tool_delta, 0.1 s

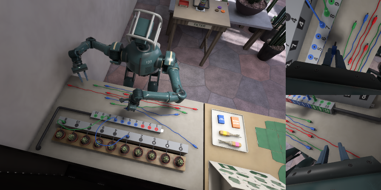R -408 1004 692, 27 76 -59, -91 0 -42, 30. L -46 995 450, -30 95 -1, 3 2 100, 13. Base. Camera 1919, 5 87 49, 100 -6 0

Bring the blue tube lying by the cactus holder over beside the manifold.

R500500500 L528514545496495510487 B500500500
